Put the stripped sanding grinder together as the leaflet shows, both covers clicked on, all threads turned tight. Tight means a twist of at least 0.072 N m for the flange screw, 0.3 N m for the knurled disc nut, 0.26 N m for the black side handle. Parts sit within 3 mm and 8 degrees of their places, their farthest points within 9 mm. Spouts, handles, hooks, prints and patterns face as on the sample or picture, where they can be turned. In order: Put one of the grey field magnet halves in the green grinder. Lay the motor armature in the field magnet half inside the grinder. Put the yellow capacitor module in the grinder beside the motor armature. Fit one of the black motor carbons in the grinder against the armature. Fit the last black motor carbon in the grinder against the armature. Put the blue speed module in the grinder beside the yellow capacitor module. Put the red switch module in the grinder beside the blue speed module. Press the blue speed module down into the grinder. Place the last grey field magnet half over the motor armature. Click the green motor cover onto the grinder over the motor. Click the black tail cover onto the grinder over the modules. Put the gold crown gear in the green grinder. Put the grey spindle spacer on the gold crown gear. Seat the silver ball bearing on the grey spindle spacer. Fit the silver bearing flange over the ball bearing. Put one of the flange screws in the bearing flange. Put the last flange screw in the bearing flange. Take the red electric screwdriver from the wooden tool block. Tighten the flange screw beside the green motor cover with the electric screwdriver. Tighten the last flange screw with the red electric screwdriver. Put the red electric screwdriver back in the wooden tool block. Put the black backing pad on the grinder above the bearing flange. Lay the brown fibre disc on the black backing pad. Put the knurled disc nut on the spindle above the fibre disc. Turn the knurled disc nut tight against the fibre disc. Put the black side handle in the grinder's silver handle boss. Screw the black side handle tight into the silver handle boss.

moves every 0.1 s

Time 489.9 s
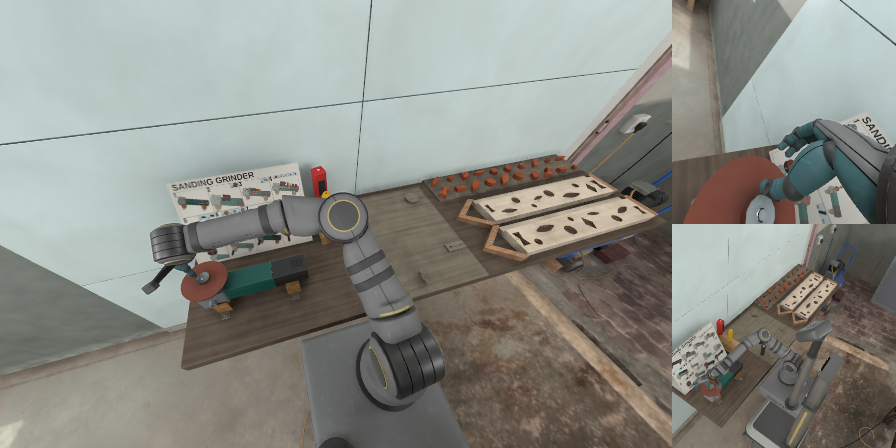C549 R404633323500600500420500560045t513511605i518568606m503568605e505582321

R538493483
R541498483
R530503488
R514508494
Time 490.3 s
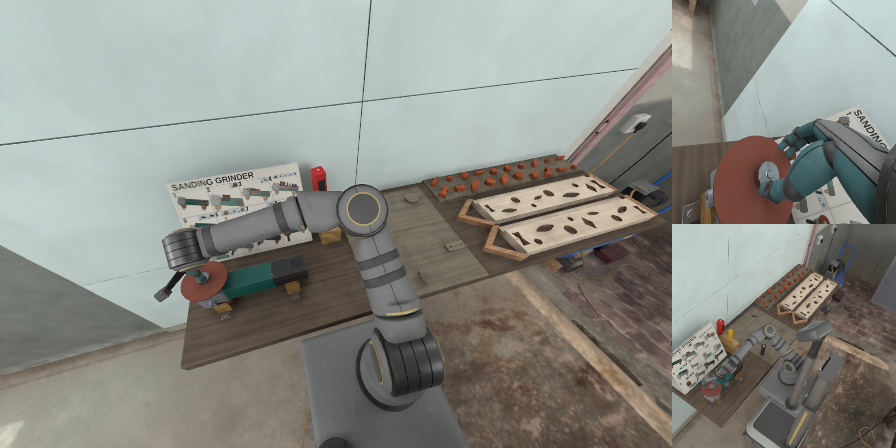C549 R413632319499600500420499560046t513510605i518568606m503568605e513577321

R505511498
hold
hold
R501502500
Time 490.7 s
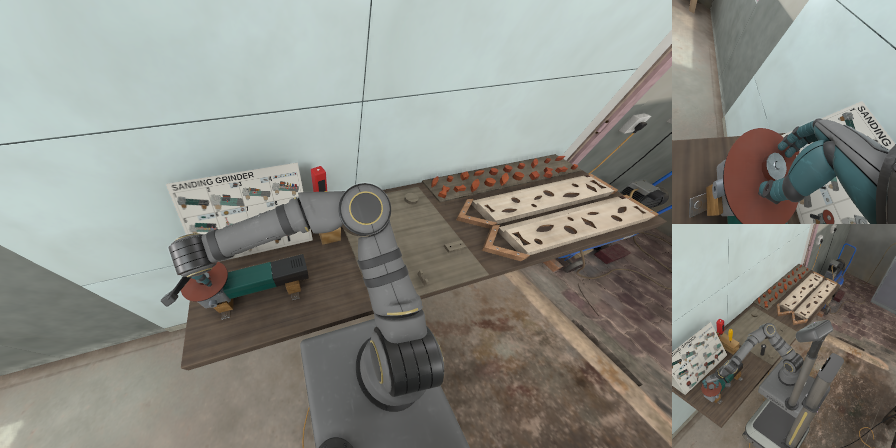C549 R415635318499600500420499560046t513510605i518568606m503568605e514577321

hold
hold
hold
Rt500504500i499497500m500497500
Rt500506500i499495500m500495500
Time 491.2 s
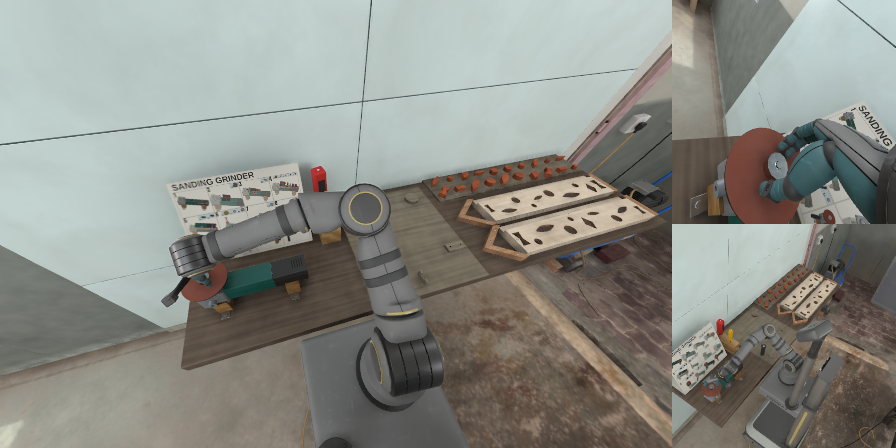C549 R415635318499600500420499560043t513511605i518567606m503567605e514577321

hold
Rt500505500i500494500m500495500
Rt500504500i500493500m500495500
Rt500504500i500493500m500495500
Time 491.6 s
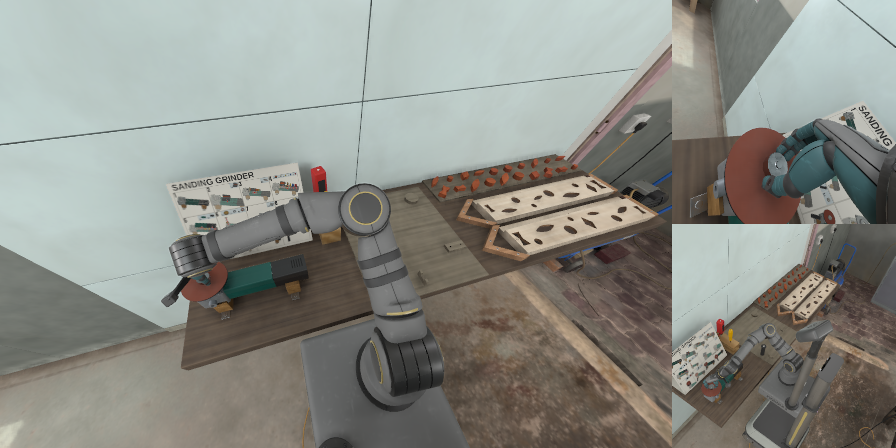C549 R415635318499600500420499560030t513517605i518560606m503561605e514577321

Rt500505500i500493500m500495500
Rt500505500i500498499m500495500
Rt500500499m500495500
Rt500508498i500491498m500498499
Rt502523493i499481495m501494497
Rt503531489i499477492m501491496
hold
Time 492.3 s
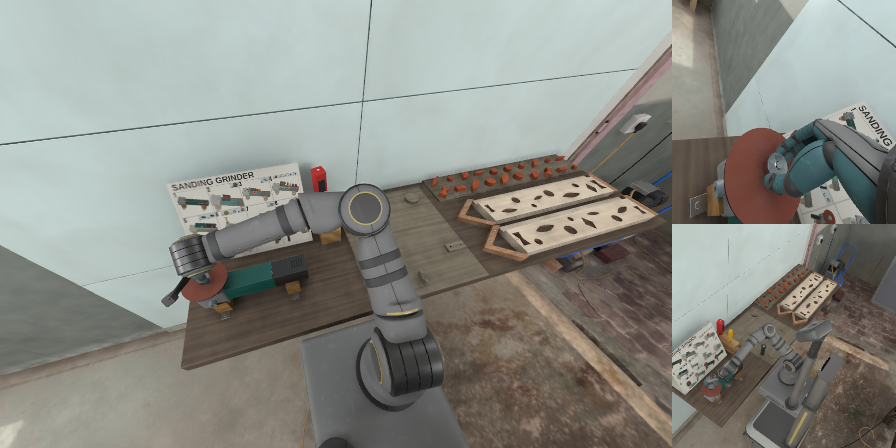C549 R415635318499600500420499560024t513520604i517557606m504556605e514577321

hold
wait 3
R501499500500505500500e497501500
R501499500500510500500
R501499500500514500500
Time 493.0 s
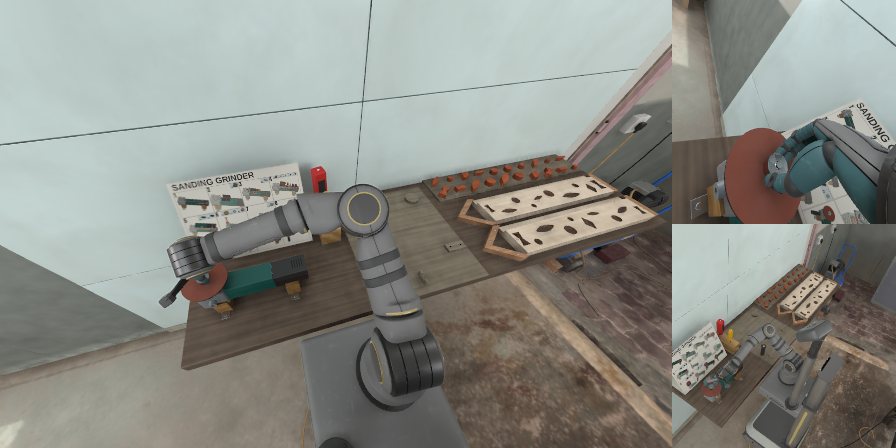C549 R414635318499600500423499564024t511520604i517557606m504557605e513577321

R502499501500516500500
R502499501500516500500t506533486i499476490m500490496
R502499501500516500500t508536484i499473489m500488495
R502499502500516500500t510539481i501471487m500486494
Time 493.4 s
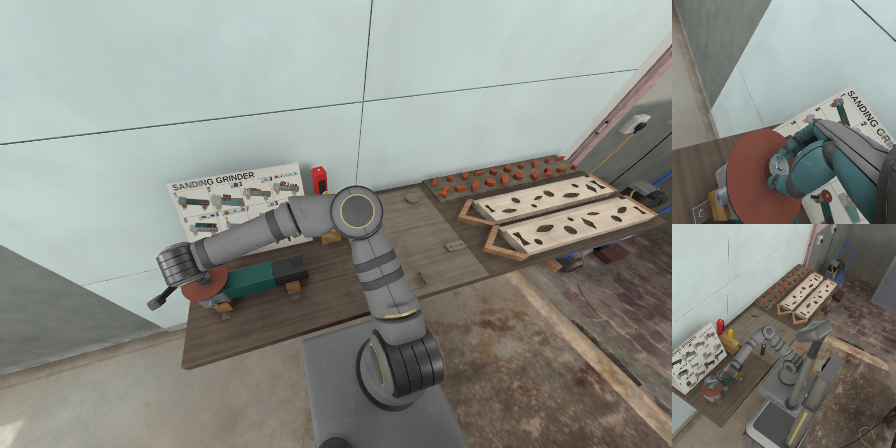C549 R411631318499600500433499574024t508521604i516556606m503557605e507572320

R503499502500515500500
R502499501500512500500
R502499501500510499500t513539480
R503499501500507499500
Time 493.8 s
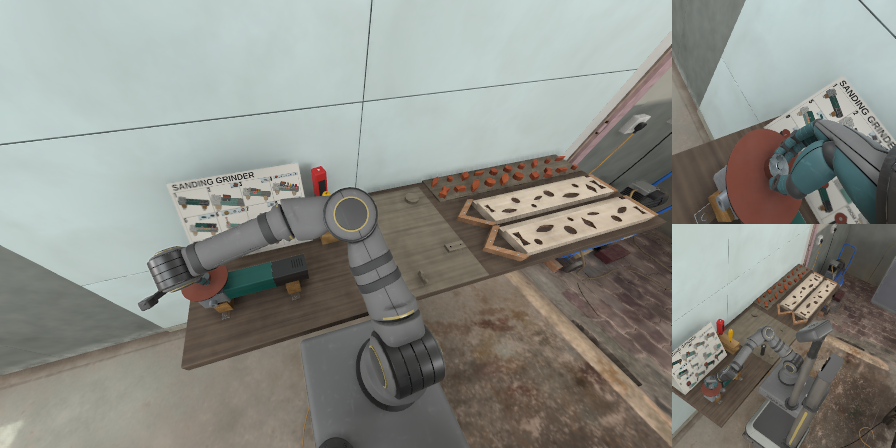C549 R411631318499600500443500582023t506521604i518556606m504557605e504571318

R503499502500506499500
R503499502500506500500
R503499502500506500500t516539480m500485494
R503499502500506500500
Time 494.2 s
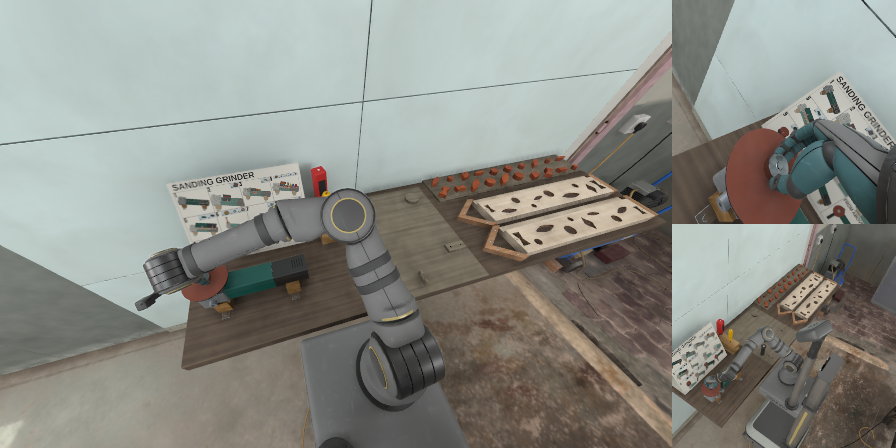C549 R411631318499600500447500585023t506521604i519556606m503557605e503571318

R503499501500506500500
R502499501500506500500t518539480
R502499501500506500500
R502499501500506499500
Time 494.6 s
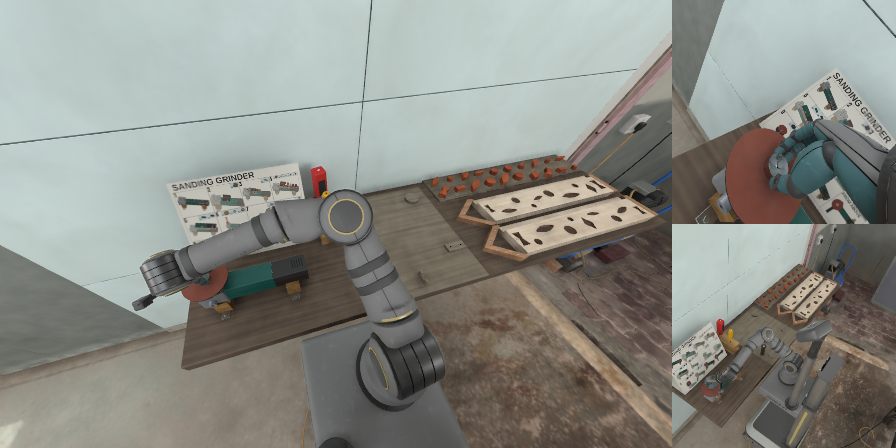C549 R414635318499600500452499588022t506521604i519556606m503557605e505575316

R502499501500506499500t519539479
R503499502500507499500
R503499502500507500500
R503499502500507500500
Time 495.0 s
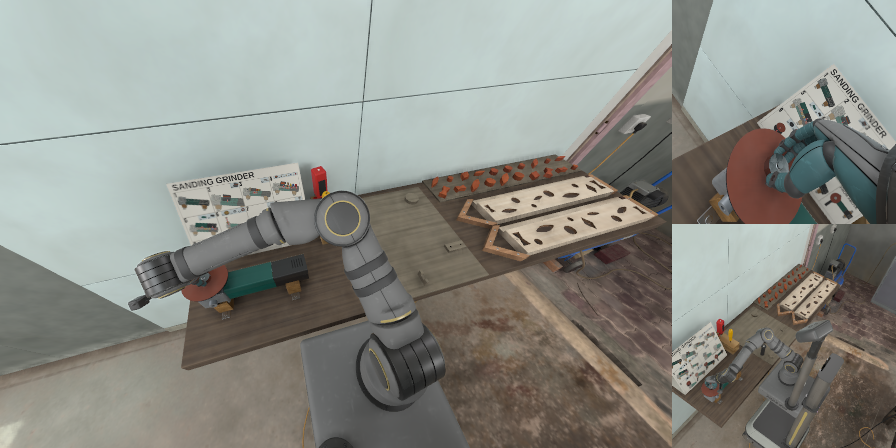C549 R411631318500600500455499590023t511521604i519555606m503557605e501570316

R501499501500500500500
hold
hold
R502499501
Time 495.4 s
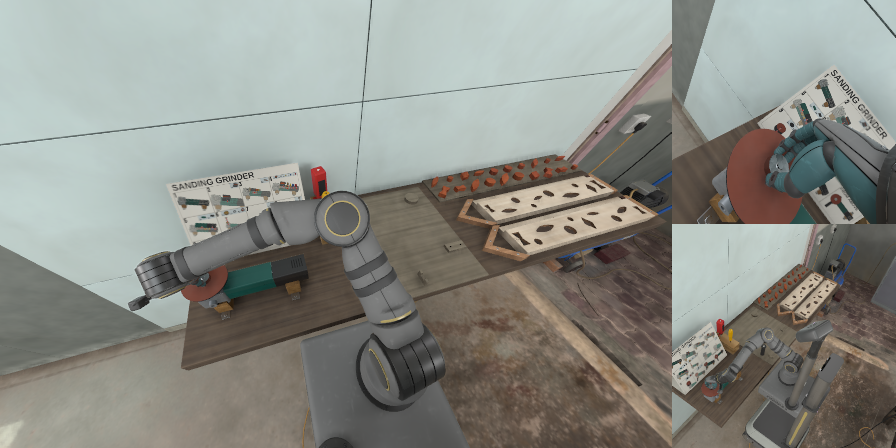C549 R412631321500600500456499590023t511521604i519555606m503557605e502571317

hold
Rt514537482i498475489m501487495
Rt507518495i498488496m500494498
Rt499500500i501500500m499500500
Rt499499500i501501500m500501500
Rt500499500i500502500m500501500
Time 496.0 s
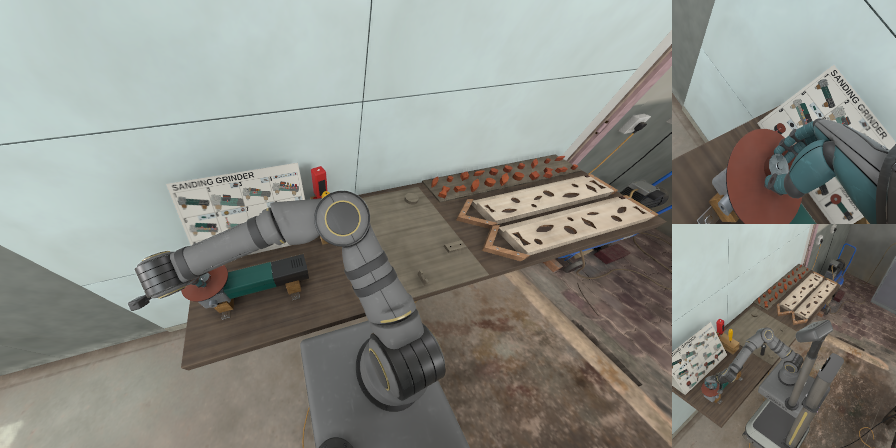C549 R413631321500600500456499590027t511519605i520557606m502559605e502571317

Rt501499500i499502500m501502500
Rt500497500i500503500m500504500
Rt501491499i499509499m500509499
Rt501492500i499510499m500507500
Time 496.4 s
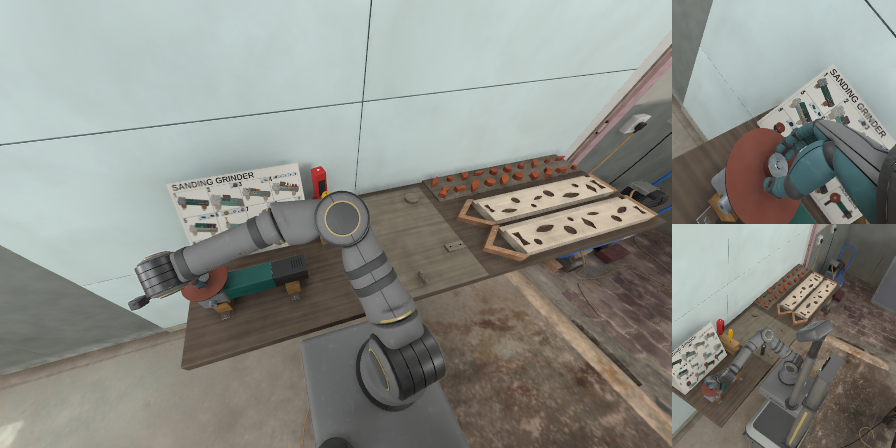C549 R413631321500600500457499590038t512514604i519563605m503565605e502571317

Rt501495500i499506500m501503500
Rt501499500
Ri500499500
Rt500501500
Rt500501500
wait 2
R502491501499499502500
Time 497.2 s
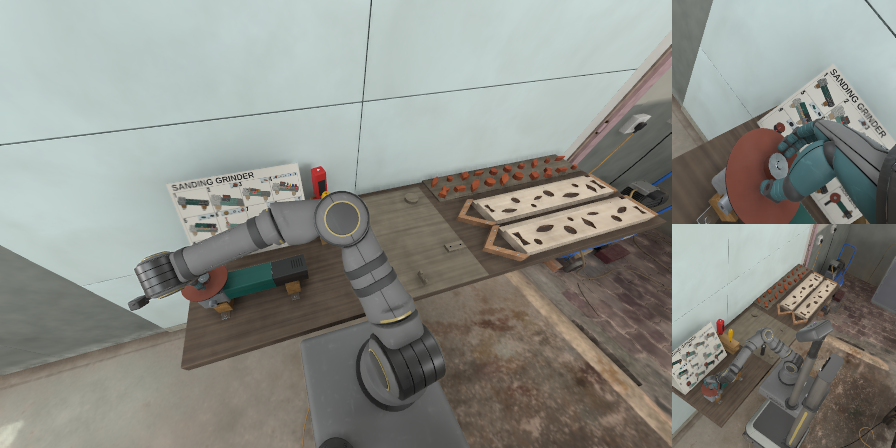C549 R413631321500600500457500590042t513512604i518567605m504567605e502571317

R503484501499498504500
R510482503497496510500
R515485504496494514500
R515491504496495513500e537483501
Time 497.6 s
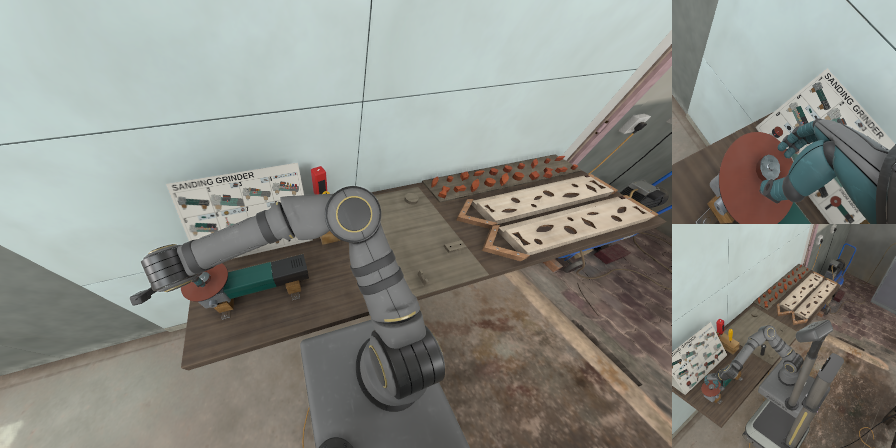C549 R414627321492600498454498589042t513512604i518567605m504567605e508569318

R511495503e524479489
Re510476479
R503499501500499502500t500499500i500501500m500501500e504475473
R511499504499498507500e518472471
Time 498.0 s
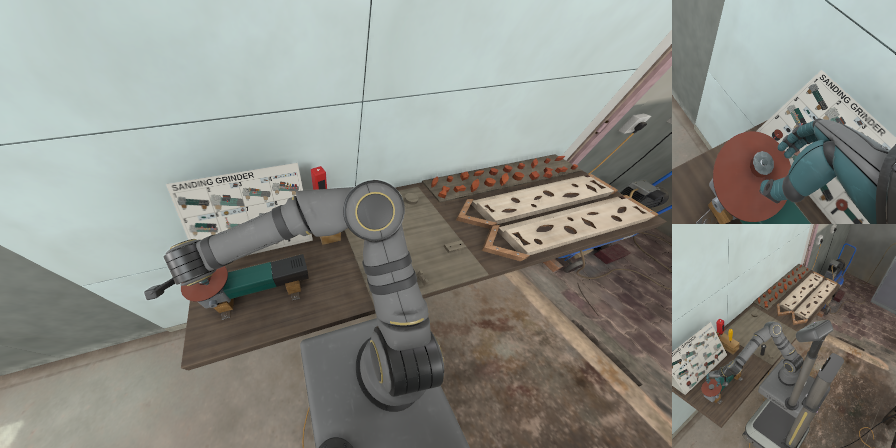C549 R416626322485599496451496587042t513512604i518567605m504567605e514562314

R525500507498495514500e537471471
R541501512497492520500e557472470
R554504514496490523500e568479472
R565507516496489522500e580494484
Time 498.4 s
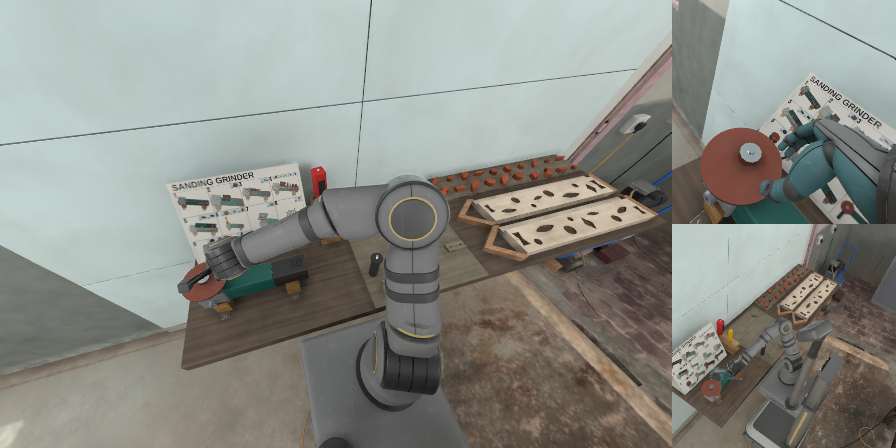C549 R425626324469595493447489584044t513511604i518567605m504567605e528554305

R573508516495488521500e594517501
R578507517496488520500e604535506
R580504518497488519500e603542493
R580502519497488516500e586532470
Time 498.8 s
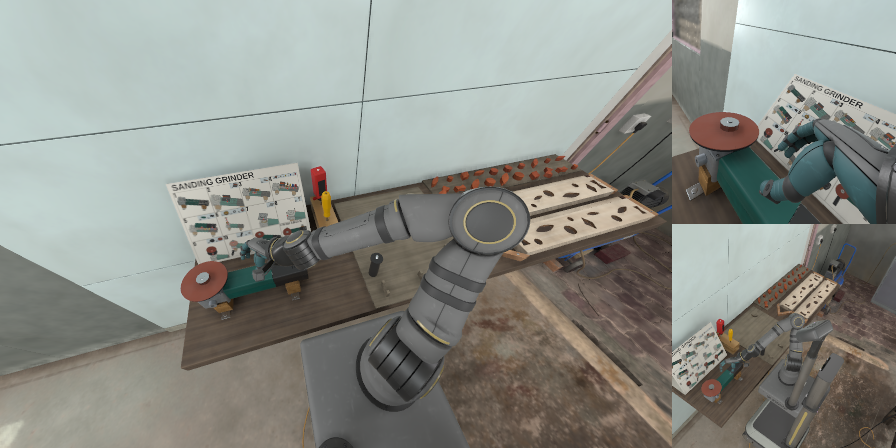C549 R446628329451585484440480578044t513511604i518567605m504567605e556560305

R579502519497488513500e560515450
R578502521497489511500e534498443
R578504521496489509500e513489448
R579506521494489505500e500486461
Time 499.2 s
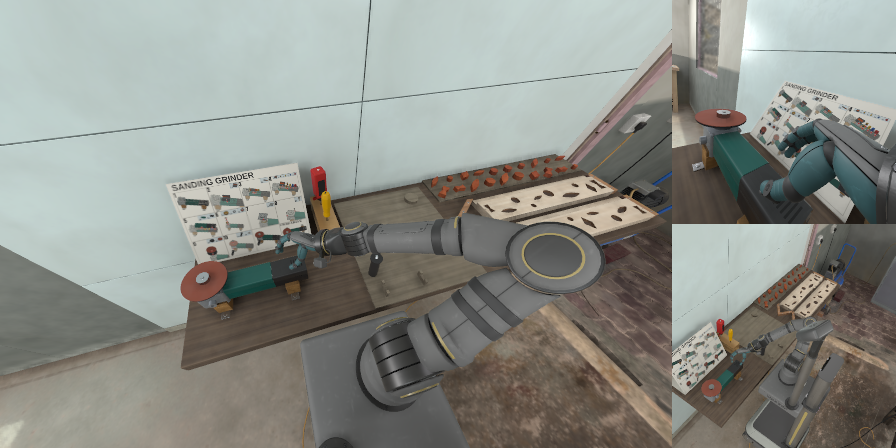C549 R469629334443578475434474570044t513511604i518567605m504567605e572564291

R580505522492490504500e495488476
R580504523490490502500
R581504524488490501500
R580503524485489501500
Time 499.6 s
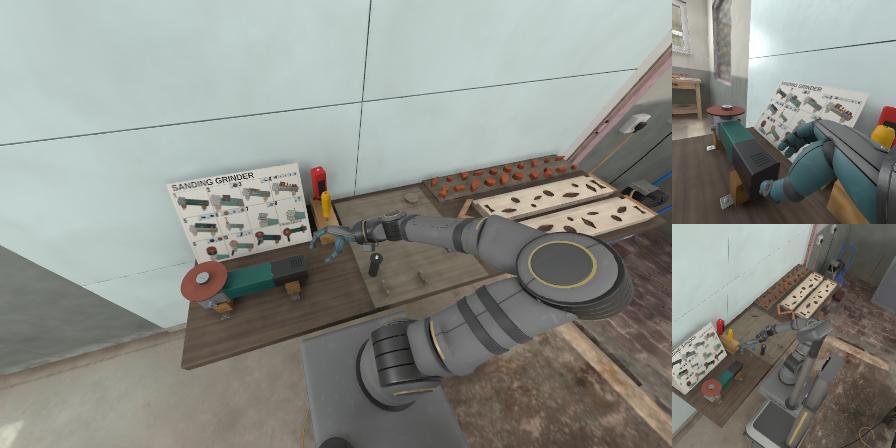C549 R492630339443573462427477565044t513511604i518567605m504567605e571561285

R580504525482489501500
R576504524479489501500
R571505522477489502500
R562506520476489503500
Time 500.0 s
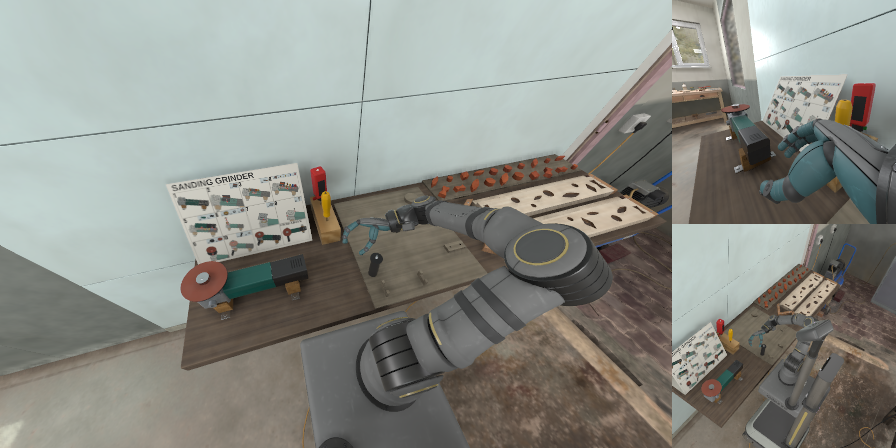C549 R515630345447562442421487559044t513511604i518567605m504567605e574566292

R554507518475490505500
R544516516475490506500
R535527513476490507500
R525542509480492506500
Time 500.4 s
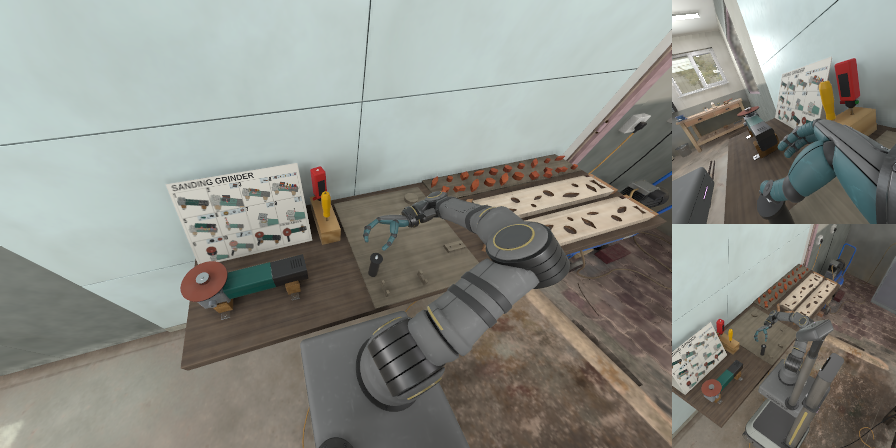C549 R530633349451541423415497553044t513511604i518567605m504567605e577579304

R515552506484493505500
R508552503489496503500
R503544502494497502500
R501530501
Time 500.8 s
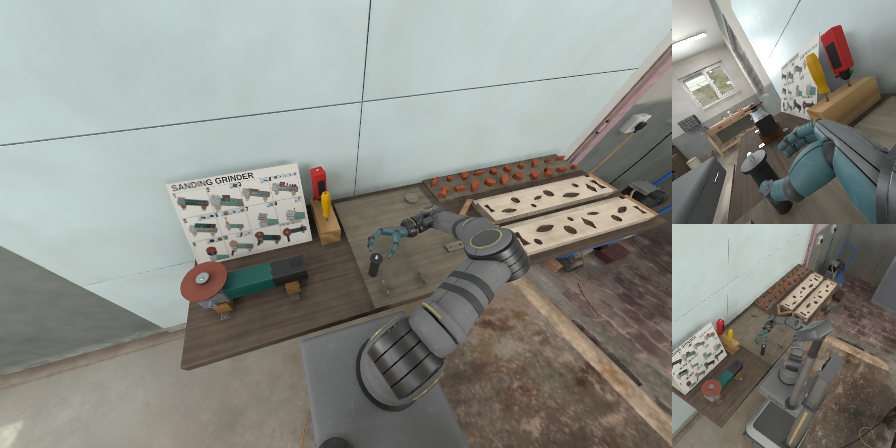C549 R534647350454527415412500548044t513511604i518567605m504567605e578594313

hold
hold
hold
hold
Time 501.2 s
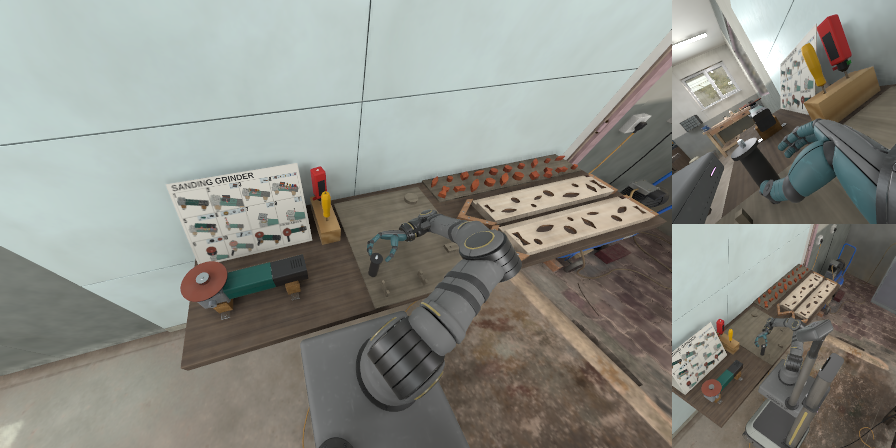C549 R534651350454526415412500547044t513511604i518567605m504567605e578597314

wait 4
R499500500
hold
hold
hold
R496501494
R492503488499500500500
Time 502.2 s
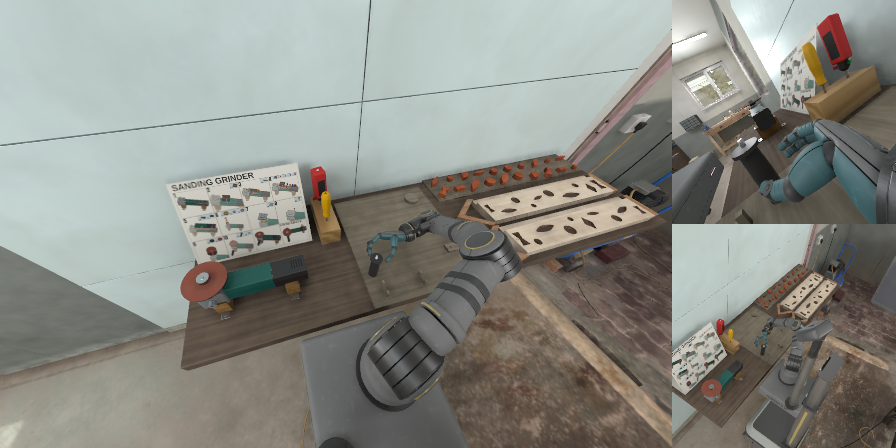C549 R534652349455526415412500547044t513511604i518567605m504567605e578597314

R489504482
R489505481
R491504484
R494503488
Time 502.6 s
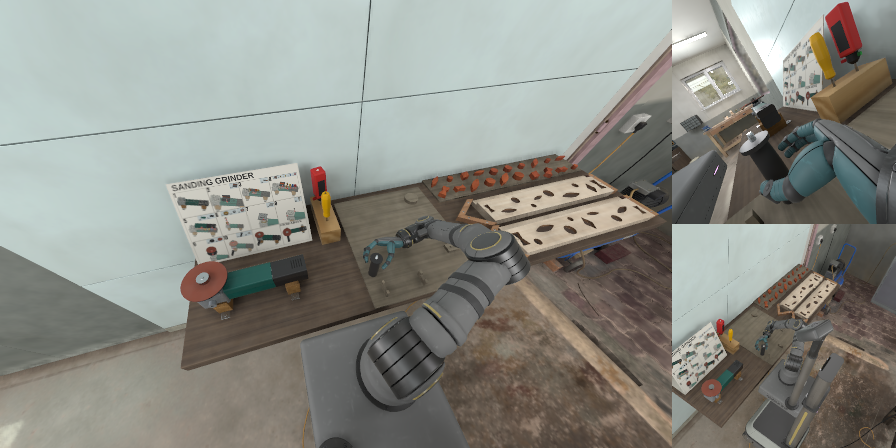C549 R531653344454525415412500547044t513511604i518567605m504567605e579595312

hold
hold
R499500499
Rt500503500i499497500m500497500
Rt500505500i499495500m500495500
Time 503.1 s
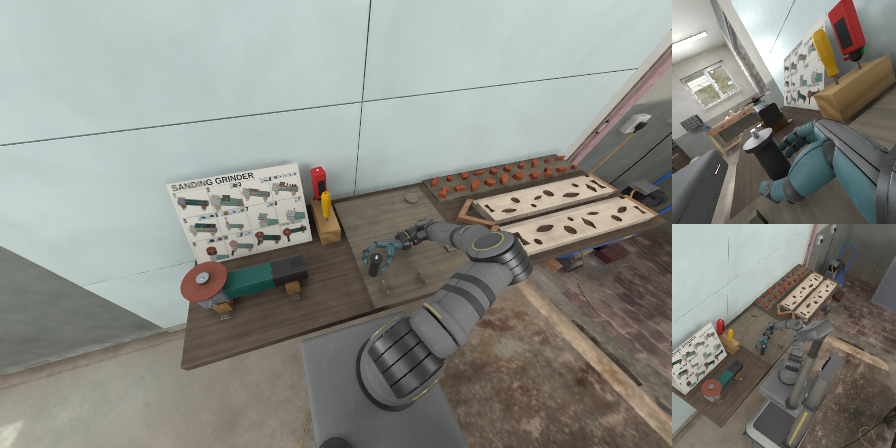C549 R530653342454525415412500547043t513511604i518567605m504567605e580594311

Rm500495500
Rt500505500i500495500m500495500
Rt500504500i500495500m500495500
Rt500504500i500495500m500495500
